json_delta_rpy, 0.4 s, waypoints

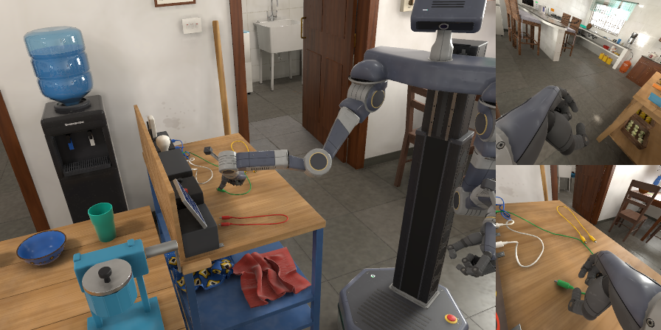R 450 -578 37, 12 -43 -89, -97 -24 -1, 11, tips 17 28 106, 18 65 107, 6 43 73, -10 40 65, -21 39 59. L 450 269 151, 58 -58 -57, -71 -70 0, 12, tips 17 -28 107, 18 -67 107, 6 -43 74, -10 -40 66, -22 -40 59. Base. Camera 1265 475 815, -59 -66 -46, -73 69 -6

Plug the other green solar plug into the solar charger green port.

{"right": {"position": {"x": 0.2, "y": -5.7, "z": -16.0}, "rotation": {"roll": 0.1, "pitch": -0.1, "yaw": 0.1}, "grip": 0.11, "thumb": {"thumb_x": 0.9, "thumb_y": -0.2, "thumb_z": 0.6}, "index": {"index_x": -0.1, "index_y": 1.3, "index_z": 1.5}, "middle": {"middle_x": -0.3, "middle_y": 0.8, "middle_z": 0.9}, "ring": {"ring_x": 0.5, "ring_y": 0.0, "ring_z": 0.7}, "little": {"little_x": 0.9, "little_y": 0.0, "little_z": 0.9}}, "left": {"position": {"x": -0.3, "y": 1.1, "z": -0.2}, "rotation": {"roll": 0.2, "pitch": 0.4, "yaw": 0.9}, "thumb": {"thumb_x": 0.0, "thumb_y": -0.1, "thumb_z": 0.0}, "index": {"index_x": -0.3, "index_y": -0.5, "index_z": -0.5}, "middle": {"middle_x": 0.0, "middle_y": 0.0, "middle_z": 0.1}, "little": {"little_x": 0.8, "little_y": -0.1, "little_z": -1.0}}, "base": {"forward": 0.3, "left": 0.6, "turn_left": 0.0}}
